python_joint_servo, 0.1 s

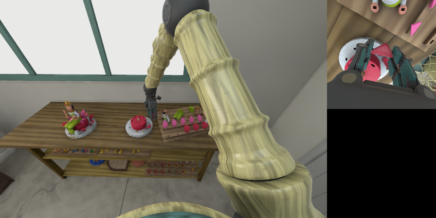R joints 132 -1 5 95 -5 -38 92, 797 -167 115, -1 0 -100, -99 -10 1, 45. Torso joints 639. Base. Head -19 38. Camera 132 -28 700, 75 -26 -61, -32 -95 0
arm.servo_j([2.300, -0.023, 0.084, 1.649, -0.079, -0.667, 1.604])
arm.gripper.move(0.045)
torso.move(0.639)
base.move(0.000, 0.000, 0.000)
head.move(-0.329, 0.660)

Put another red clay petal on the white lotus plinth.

arm.servo_j([2.271, -0.061, 0.068, 1.610, -0.026, -0.667, 1.693])
arm.gripper.move(0.035)
